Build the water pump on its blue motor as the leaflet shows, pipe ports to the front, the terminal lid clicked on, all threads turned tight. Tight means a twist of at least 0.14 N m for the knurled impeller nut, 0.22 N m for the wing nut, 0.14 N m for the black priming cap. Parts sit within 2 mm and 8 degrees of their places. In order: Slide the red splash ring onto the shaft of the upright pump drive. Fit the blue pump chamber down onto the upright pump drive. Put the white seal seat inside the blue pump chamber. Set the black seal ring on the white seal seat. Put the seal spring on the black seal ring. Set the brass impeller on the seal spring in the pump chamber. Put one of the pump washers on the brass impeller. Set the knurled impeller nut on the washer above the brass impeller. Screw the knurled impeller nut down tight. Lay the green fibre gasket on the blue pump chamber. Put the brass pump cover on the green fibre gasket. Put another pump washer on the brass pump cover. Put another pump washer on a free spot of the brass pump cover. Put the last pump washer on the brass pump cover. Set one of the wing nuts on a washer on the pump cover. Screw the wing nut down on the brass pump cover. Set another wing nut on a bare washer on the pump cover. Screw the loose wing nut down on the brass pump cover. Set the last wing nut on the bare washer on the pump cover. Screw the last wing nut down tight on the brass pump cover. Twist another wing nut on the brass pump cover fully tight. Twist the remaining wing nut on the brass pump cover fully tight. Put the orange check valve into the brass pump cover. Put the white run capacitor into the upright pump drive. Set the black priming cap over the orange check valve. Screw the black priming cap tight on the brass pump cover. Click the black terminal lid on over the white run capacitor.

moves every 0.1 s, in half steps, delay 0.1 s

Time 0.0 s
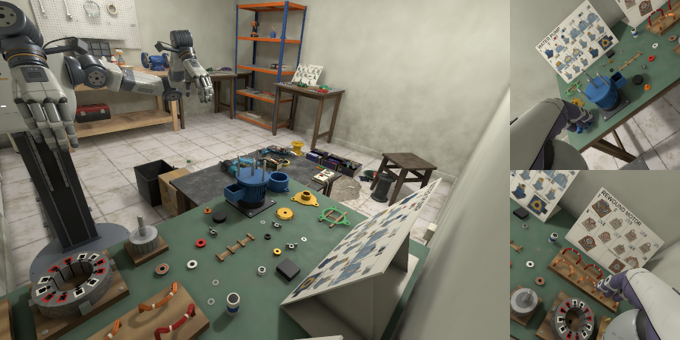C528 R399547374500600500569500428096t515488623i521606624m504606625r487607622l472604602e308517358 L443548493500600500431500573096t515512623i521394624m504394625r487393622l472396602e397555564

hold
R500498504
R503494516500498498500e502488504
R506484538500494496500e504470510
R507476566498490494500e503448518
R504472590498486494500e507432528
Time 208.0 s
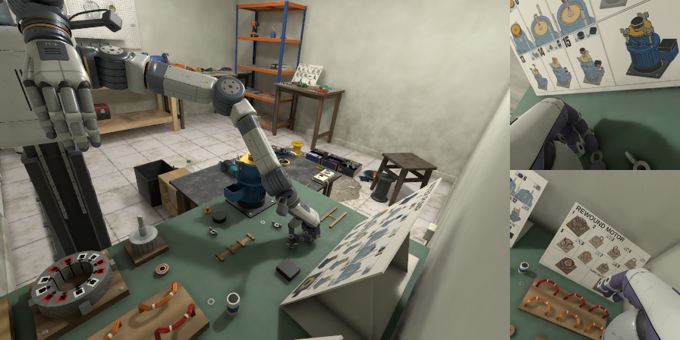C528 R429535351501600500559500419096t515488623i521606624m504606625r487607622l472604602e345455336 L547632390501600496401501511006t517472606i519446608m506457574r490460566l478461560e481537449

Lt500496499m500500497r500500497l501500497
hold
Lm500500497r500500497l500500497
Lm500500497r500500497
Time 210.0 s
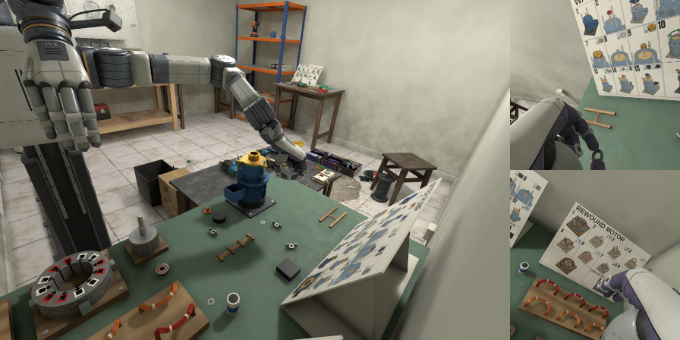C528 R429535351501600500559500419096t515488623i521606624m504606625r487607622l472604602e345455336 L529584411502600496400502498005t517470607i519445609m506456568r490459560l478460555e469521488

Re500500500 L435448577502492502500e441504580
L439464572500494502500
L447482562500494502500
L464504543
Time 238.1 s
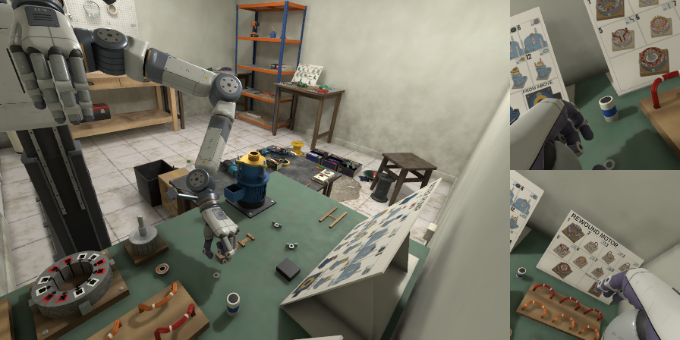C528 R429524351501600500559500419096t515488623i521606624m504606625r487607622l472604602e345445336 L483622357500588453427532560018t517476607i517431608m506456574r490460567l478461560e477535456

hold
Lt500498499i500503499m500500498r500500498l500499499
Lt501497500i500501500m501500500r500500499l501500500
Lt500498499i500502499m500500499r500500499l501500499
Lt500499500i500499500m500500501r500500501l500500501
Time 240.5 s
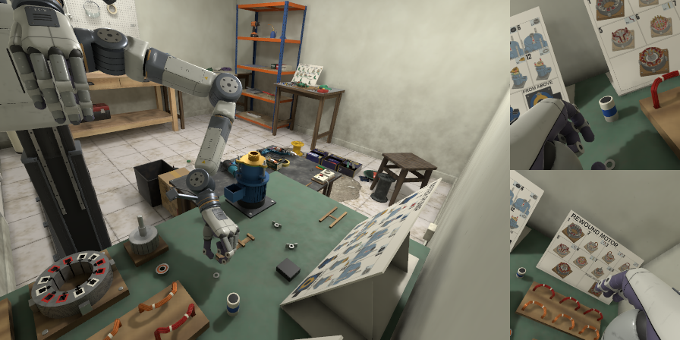C528 R429524351501600500559500419096t515488623i521606624m504606625r487607622l472604602e345445336 L483622357500589455427531560014t517474606i518433607m506456574r490460566l478461560e478534455

L506516488552508500500
L504524490554508500500
L502524492546506500500
L502524496532504499500
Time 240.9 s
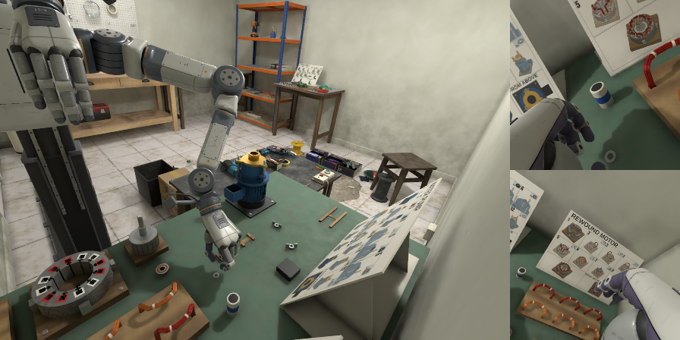C528 R429524351500600500559500419096t515488623i521606624m504606625r487607622l472604602e345445336 L484627356498599486430509571014t517474606i518433607m506456574r490460566l478461560e481527441

L500516498518502501500
hold
hold
hold
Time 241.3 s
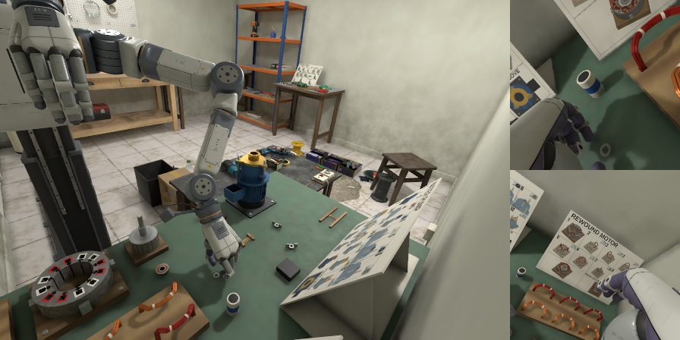C528 R429524351501600500559500419096t515488623i521606624m504606625r487607622l472604602e345445336 L484629356498600497431501572014t517474606i518433607m506456574r490460566l478461560e481526436

L494508494
L491516488
L493520488
L496518494
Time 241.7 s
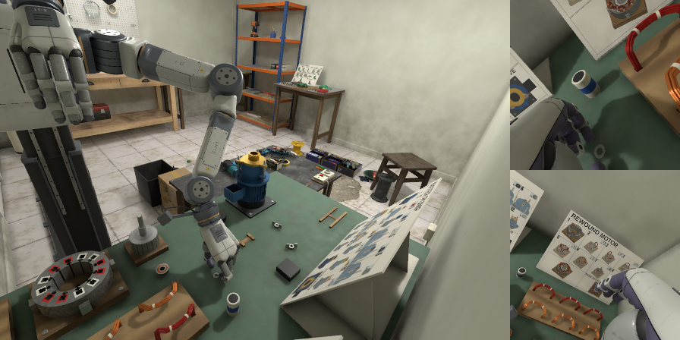C528 R429524351501600500559500419096t515488623i521606624m504606625r487607622l472604602e345445336 L483632355498600497431501572014t517474606i518433607m506456574r490460566l478461560e480528434

hold
hold
L500502502
hold
hold
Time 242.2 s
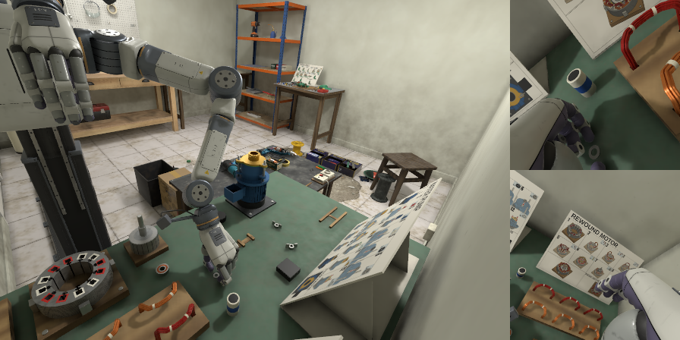C528 R429524351501600500559500419096t515488623i521606624m504606625r487607622l472604602e345445336 L483633354498600497431501572014t517473606i518433607m506456574r490460566l478461560e480528434

Lt500496501i500504501
hold
Li500504500
Lt500497500i500505500
Li501505500
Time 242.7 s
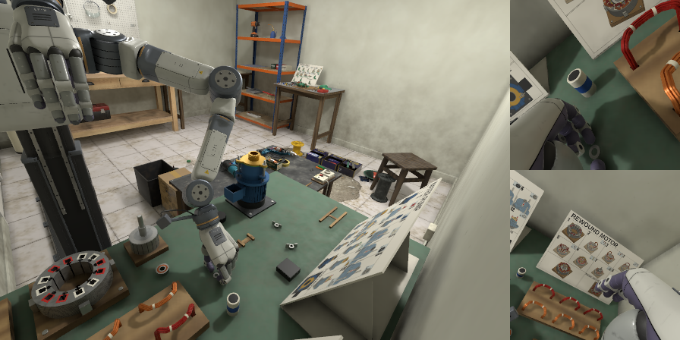C528 R429524351501600500559500419096t515488623i521606624m504606625r487607622l472604602e345445336 L483632355498600497431501572009t517470607i518436608m506456574r490460566l478461560e480528434

Lt500501500i500505500
Lt500503500i500505500
Li500505500
L500502500i500505500
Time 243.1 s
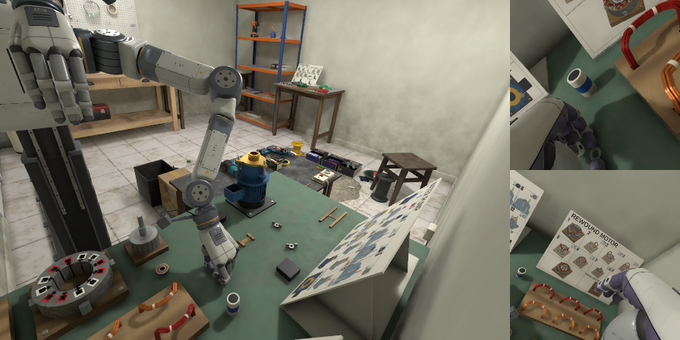C528 R429524351501600500559500419096t515488623i521606624m504606625r487607622l472604602e345445336 L483633354498600497431501572007t517471606i518442608m506456574r490460566l478461560e480528434

Li500505500
Li500505500
Lt500499500i500501500
Lt501496499i501502499m500500498r500500498l501500498
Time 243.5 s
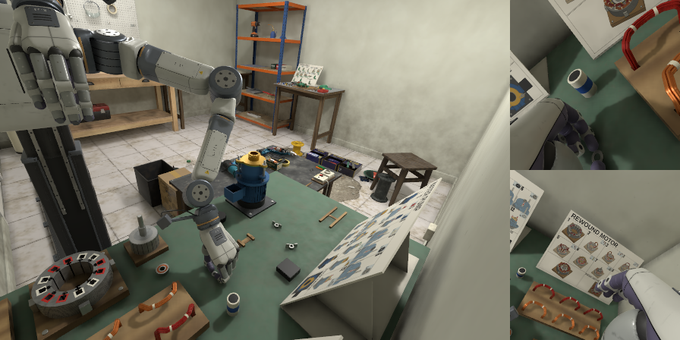C528 R429524351501600500559500419096t515488623i521606624m504606625r487607622l472604602e345445336 L483632354498600497431501572006t517472607i519446608m506456574r490460566l478461560e480528434

Lm500500497r500500497
Lm500500497l501500497
Li500503498m500500497r500500497
Lm500500497r500500497l500500498
